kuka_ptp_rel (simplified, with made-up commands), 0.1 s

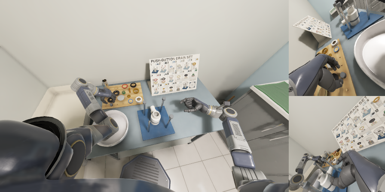R joints 57 38 -63 62 118 -82 -11, 477 -149 151, -42 90 -14, 90 43 0, 28, tips 15 17 124, 15 76 125, 7 44 74, -10 40 66, -22 39 59. L joints 17 34 35 76 19 -112 -95, 456 371 58, 0 0 -100, -56 83 0, 34, tips 15 -22 124, 24 -71 126, 6 -72 125, -10 -40 66, -22 -39 59. Torso joints 629. Base. Head 13 52. Camera 107 17 664, 60 14 -79, 23 -97 0

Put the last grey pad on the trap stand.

R: GRIP(27.4)
L: PTP_REL {A1 -0.08, A2 -0.71, A3 0.00, A4 -0.91, A5 0.18, A6 1.41, A7 -0.57}
